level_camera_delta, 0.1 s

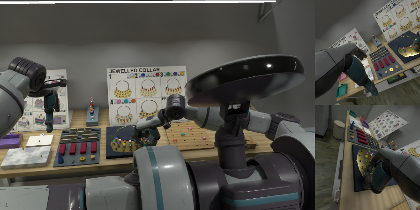R -45 770 1048, -7 100 2, -94 -7 35, 3, tips 24 40 134, 28 71 137, 8 56 79. L -380 544 902, 0 100 0, 18 0 -98, 119, tips 21 14 152, 30 -130 154, 6 -130 154. Base. Camera 795, 1 47 88, 100 -2 0

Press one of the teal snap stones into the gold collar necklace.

R500497499500500500498t500499500i500501500m500499501 L500500500 B500500500
